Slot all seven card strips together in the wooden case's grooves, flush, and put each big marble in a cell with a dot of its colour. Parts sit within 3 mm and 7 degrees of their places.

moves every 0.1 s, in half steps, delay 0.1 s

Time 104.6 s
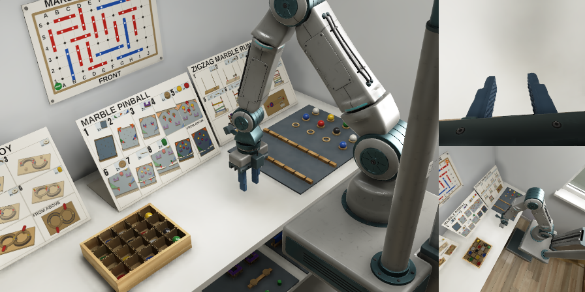C534 R514726531500600499575501566038e539584514

R585502565
R584500567
R584500567
R583502564
R583502564
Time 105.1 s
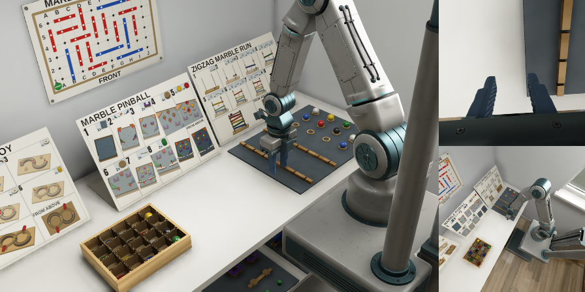C534 R537726549500600499575501566038e556585526

R584502567
R584500567e572508532
R584500567e573510530
R584502567e569512525
R584502567e566514523
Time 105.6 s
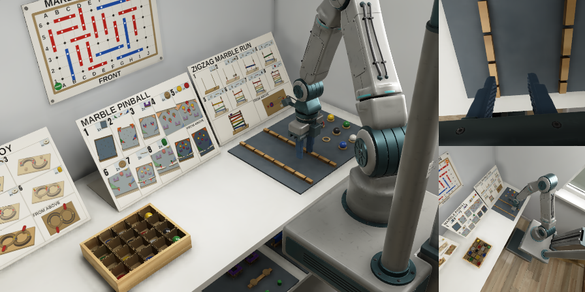C534 R560726567500600499575501566038e576587535

R582500566e565516520
R585500565503502499500
R585502565
R583504564
R579506563500500500500
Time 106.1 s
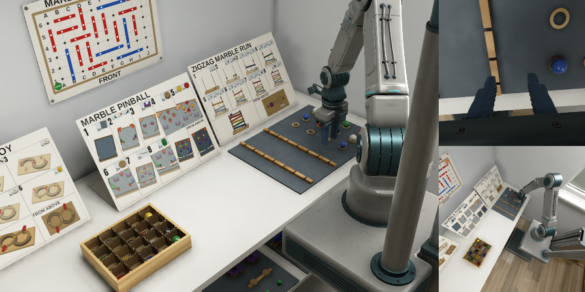C534 R583727585500600500575500566038e593593540

R565512551
R547518535
R522512518
R506504506
hold
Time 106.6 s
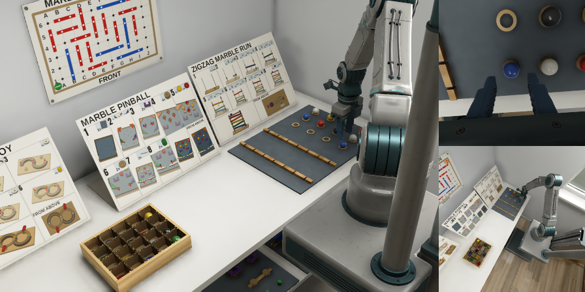C534 R594730593500600500575500566038e600599543

hold
R498518499
R499536497
R499544497
R500538500
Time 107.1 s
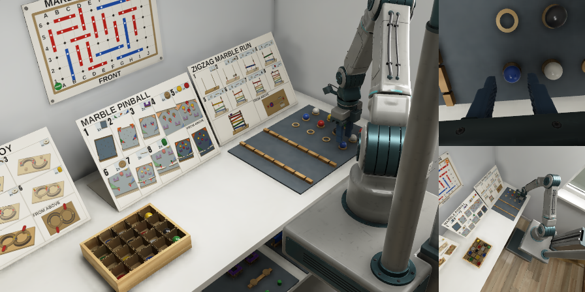C534 R593736592500600500575500566038e599602547

R500530500
R500520500
hold
R500502500
R500500500500500500462
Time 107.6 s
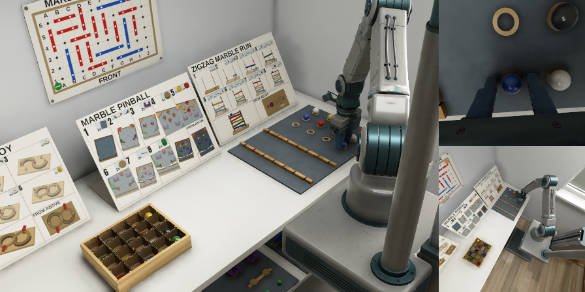C534 R593741592500600500575500566038e599606549

hold
hold
hold
R498494499
R498470499
R496442495
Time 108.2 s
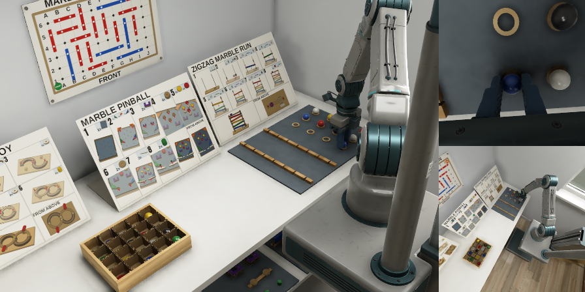C534 R593738592500600500575500566023e599604548

R476428478
R451432461
R430454446
R420480435
R415496432
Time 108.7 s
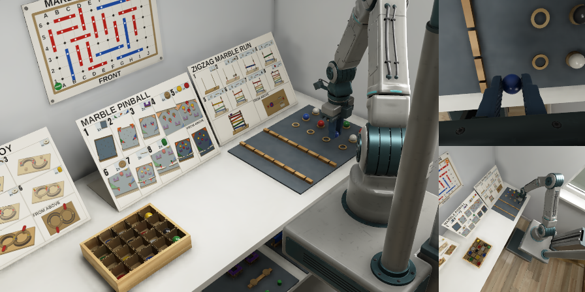C534 R579724581500600500575500566023e590590537

R415500432
R415500432
R413502431
R413502431
R415500432
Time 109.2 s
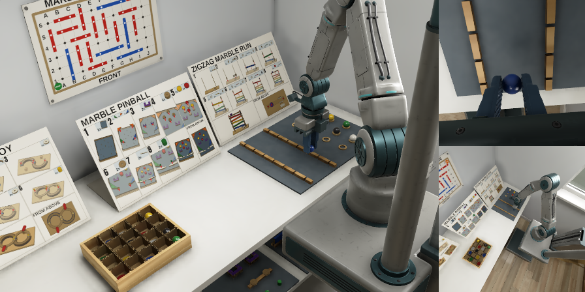C534 R555725562500600500575500566023e571585531

R415500432
R416502431
R416502431
R415500432
R413500431
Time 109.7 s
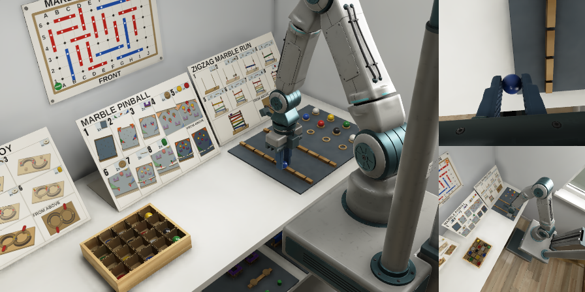C534 R532725544500600500575500566023e552583522

R413502431
R415502432
R415500432
R416500431
R415502432
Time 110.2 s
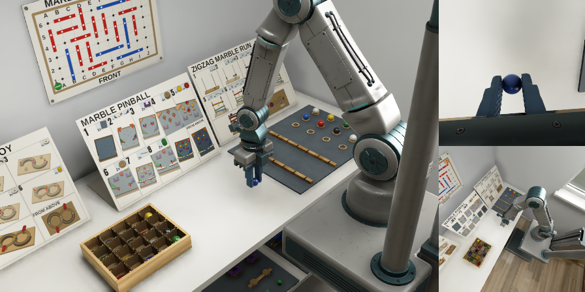C534 R508725525500600500576500566023e536584508

R415502432e454512461
R415500432e456512460
R415500432
R416502431
R416500431
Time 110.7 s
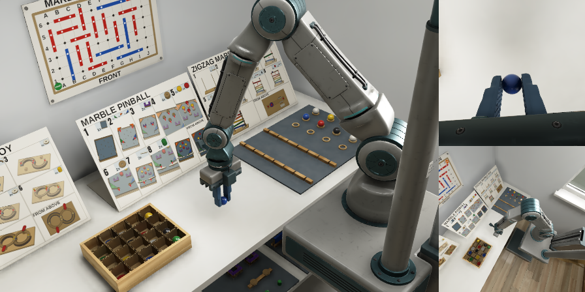C534 R485726507500600500576500566023e523588496

R415500432
R415500432
R415502432498500499500
R415500432
R415500432
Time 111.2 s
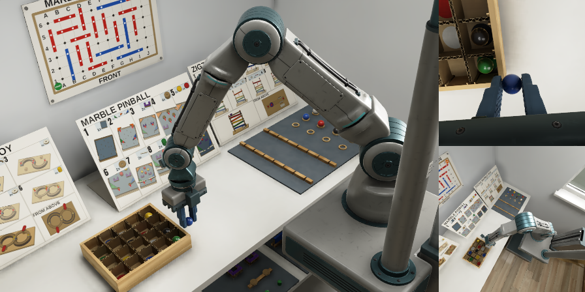C534 R461726488501600500575499566023e512595484

R415502432
R418506434
R434512446
R453516462
R476510481
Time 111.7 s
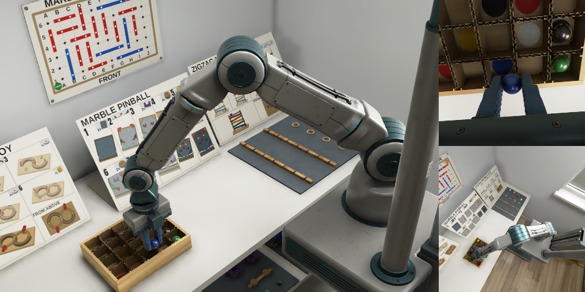C534 R442728473501600500575499566023e503606474

R491502495
hold
hold
R501512503
R500522504
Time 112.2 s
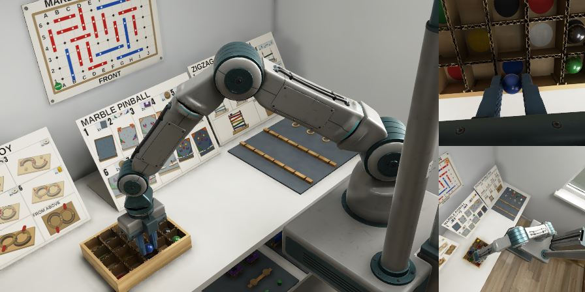C534 R441729472500600500575500566023e502608474

R500516504
R501504503500500500510
R502500501500500500508
hold
hold
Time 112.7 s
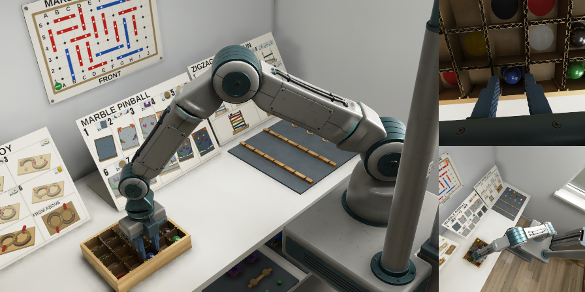C534 R440732473500600500575500566031e501609474

R502496501
R512480512
R524464526500500500507
R545468550
R563484570
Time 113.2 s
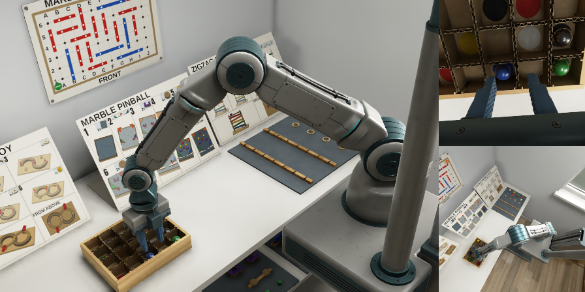C534 R446726478500600500575500566038e505603478

R571494580500500500500
R573498581
R573500581
R571502580
R571502580500500500500
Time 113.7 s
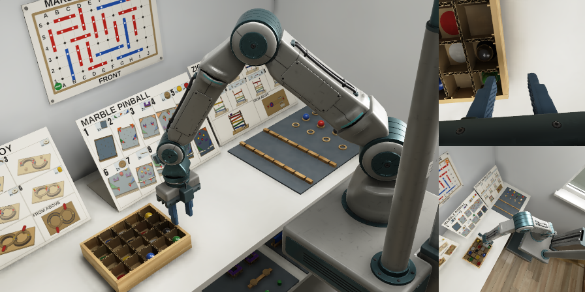C534 R465726500500600500575500566038e514594491

R573500581
R573500581
R571500580
R571500580
R571500580
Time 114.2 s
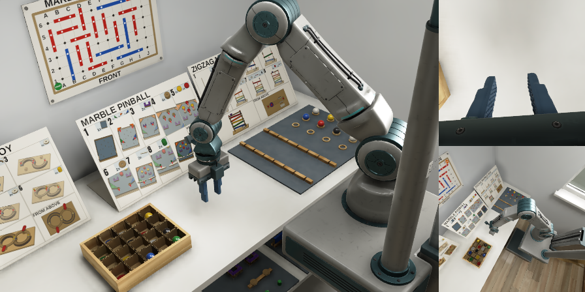C534 R485726522500600500575500566038e525590505

R572502578
R572502578
R571500580
R572500583
R573500581
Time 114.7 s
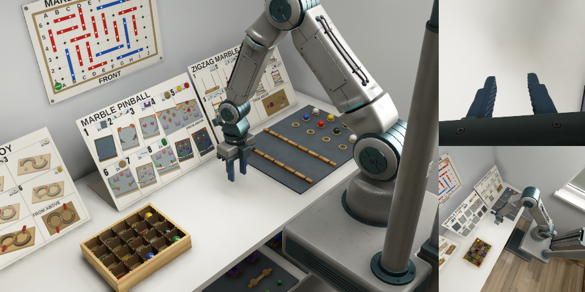C534 R505726544500600499575500566038e537589519

R571502580
R571502580
R571500580e558508547
R572500578
R573500581502500501500
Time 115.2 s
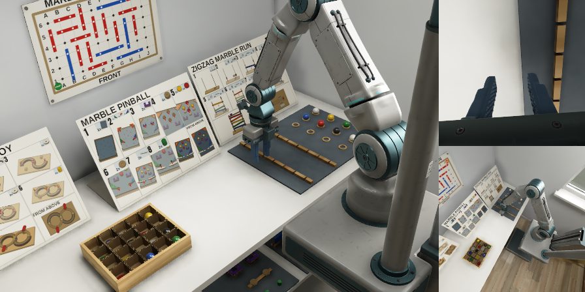C534 R525726566500600499575500566038e553591532

R571500580
R571502580
R571502580
R571500580
R571500580
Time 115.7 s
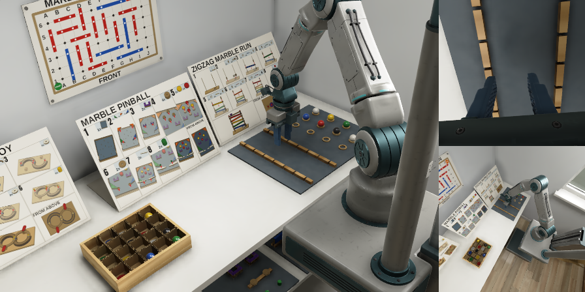C534 R544727588500600500575500566038e567596542

R573500581
R573502581
R571502580
R571500580
R571500580
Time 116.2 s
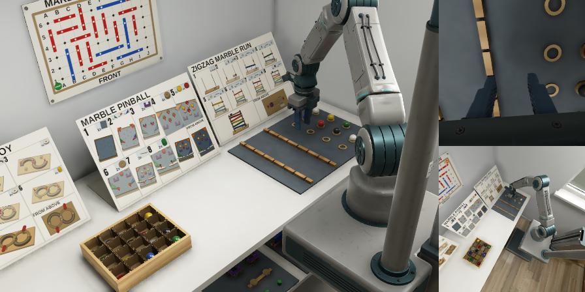C534 R564727610500600499575500566038e581605550

R572502578
R569506576
R556514562
R539518544
R520512521
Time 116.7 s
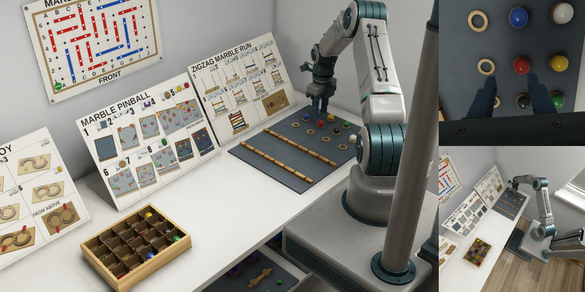C534 R581730627500600499575500566038e589618558

R506504506
hold
hold
hold
R500518500
R500536500
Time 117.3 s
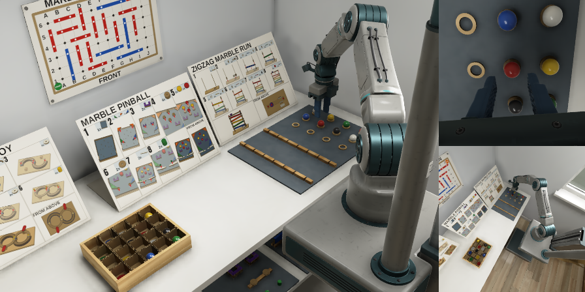C534 R581730628500600500575500566038e589620558

R500544500
R500538500
R500530500
R500520500
R500510500
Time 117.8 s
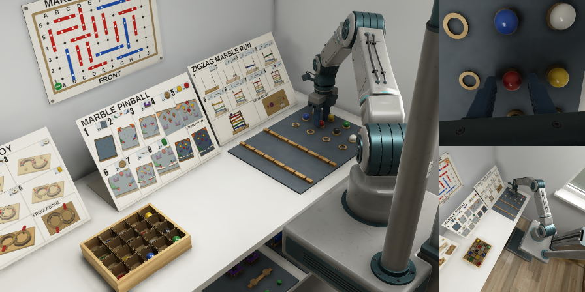C534 R581740628500600500575500566038e589626561

hold
hold
R500498500500500500462
hold
hold
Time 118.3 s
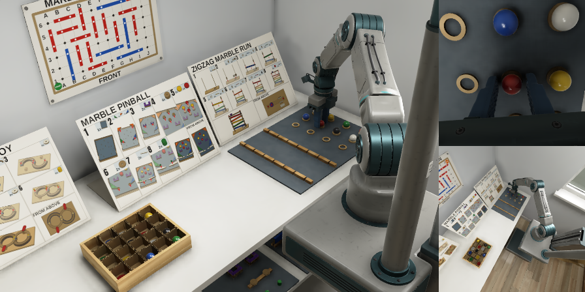C534 R581741628500600500575500566023e589626561

hold
R500496500
R500470500
R496440495
R475426476
R452432455
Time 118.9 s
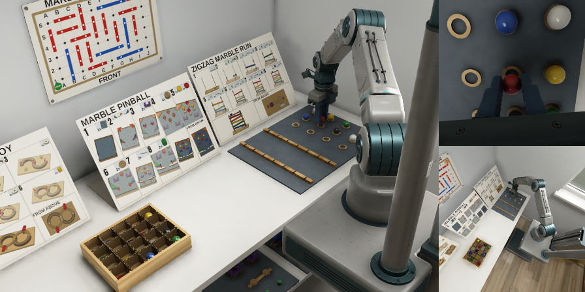C534 R580732627500600500575500566023e588617557

R432454438e474434466
R421480429
R419496426
R417500425
R417500425
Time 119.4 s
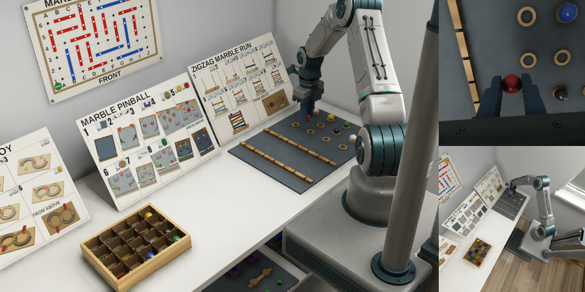C534 R561724610500600500575500566023e578603549

R417500425
R417500425
R419500426
R419500426
R416500426
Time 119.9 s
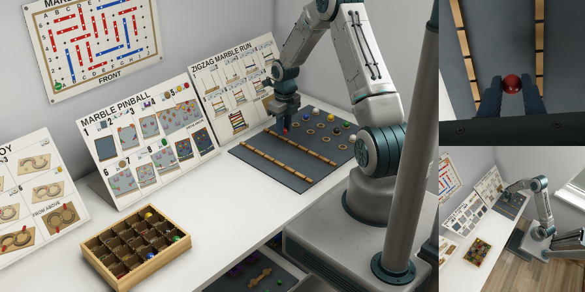C534 R538724589500600500575500566023e563596541

R417502425
R419500426
R419500426
R419500426
R417500425
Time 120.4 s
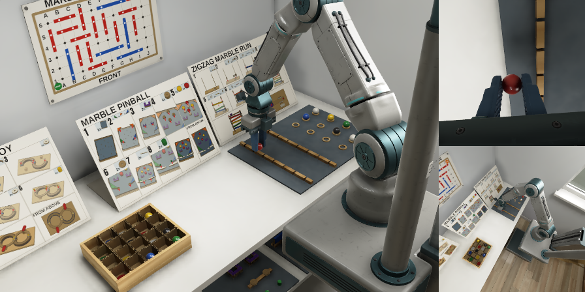C534 R515725569500600500575500566023e547593531

R417500425
R417502425
R419502426
R419500426
R419500426
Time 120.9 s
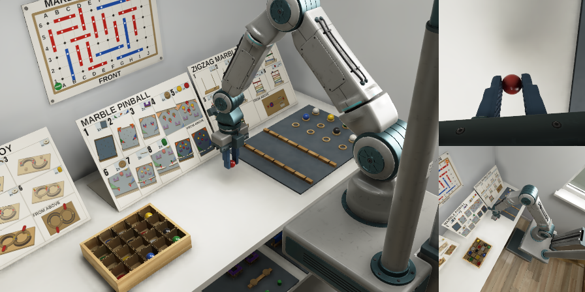C534 R493725548500600500575500566023e532593519

R419500426
R419500426
R417500425
R417500425
R419500426
